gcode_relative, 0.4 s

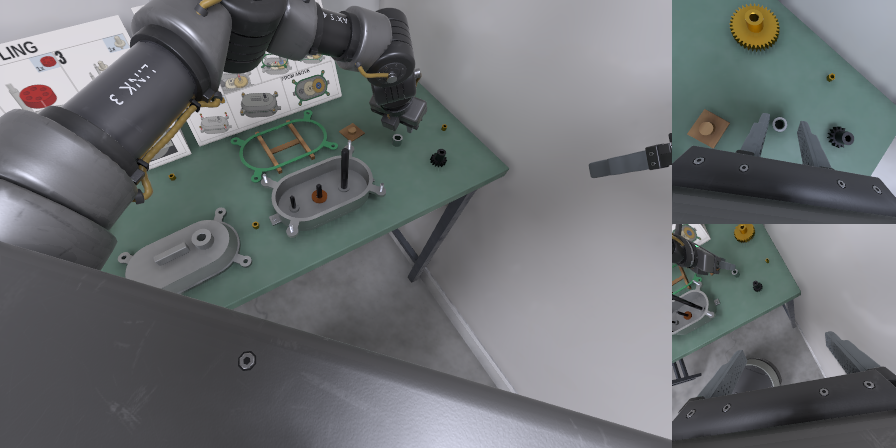R 489 -295 283, 44 24 -86, 48 -88 0, 110. L 718 24 71, 49 -15 -86, -29 -96 0, 40. Base. Head 16 60. Camera 114 18 594, 48 14 -87, 27 -96 0

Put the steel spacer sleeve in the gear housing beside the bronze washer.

T2 G91 G1 X0.4 Y0.5 Z-6.2
